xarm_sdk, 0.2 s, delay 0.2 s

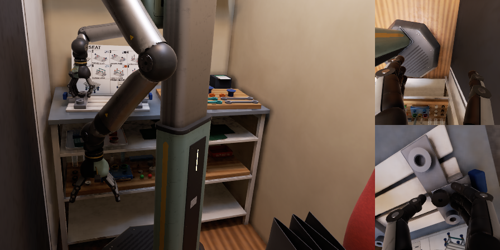R 584 -147 861, 0 0 -100, 93 38 0, 53, tips 0 -33 145, 23 35 147, 0 38 147, -23 35 147. L 75 251 671, 0 2 -100, 66 75 1, 126, tips 0 76 145, 23 -74 147, 0 -74 147, -23 -74 147. Base. Camera -645 889 1301, 47 -81 -35, -85 -52 6
right.set_servo_cartesian([583.9, -146.9, 861.1, -180.0, 0.3, 112.3])
right.set_gripper_position(355)
right.move_thumb(0.0, -32.7, 144.8)
right.move_index(23.0, 35.4, 146.5)
right.move_middle(0.0, 37.7, 146.9)
right.move_ring(-23.0, 35.1, 146.6)
left.set_servo_cartesian([74.8, 251.3, 670.9, 179.2, -1.0, 138.4])
left.set_gripper_position(850)
left.move_thumb(0.0, 75.7, 144.9)
left.move_index(23.0, -74.1, 146.5)
left.move_middle(0.0, -74.1, 146.5)
left.move_ring(-23.0, -74.0, 146.5)
base.move(0.0, 0.0, 0.0)

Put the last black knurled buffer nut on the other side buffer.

right.set_servo_cartesian([583.7, -147.6, 864.3, -180.0, 0.3, 112.3])
right.set_gripper_position(328)
right.move_thumb(0.0, -33.4, 144.9)
right.move_index(23.0, 31.7, 146.4)
right.move_middle(0.0, 32.6, 146.9)
right.move_ring(-23.0, 31.9, 146.4)
left.set_servo_cartesian([74.6, 251.2, 671.0, 179.2, -1.0, 138.4])
base.move(-0.2, -0.1, 0.0)
